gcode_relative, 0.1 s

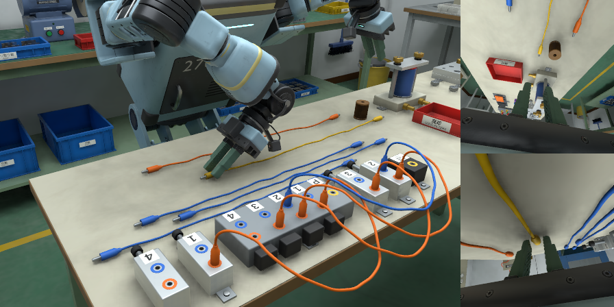R 428 -205 819, -2 -76 -65, 100 -2 0, 22. L 426 296 1004, 0 52 -85, -100 1 1, 22. Base. Camera 1092 -629 1274, -72 51 -47, 57 82 1

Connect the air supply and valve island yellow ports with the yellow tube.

T1 G91 G1 X0.3 Y-0.5 Z-0.9
